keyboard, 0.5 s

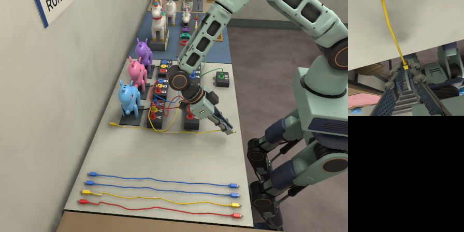R 200 671 626, 66 75 -7, 11 0 99, 11. Base. Camera 749, 0 70 72, 100 -1 0

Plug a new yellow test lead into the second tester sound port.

> d24 r88 s109 q8 j12 x11
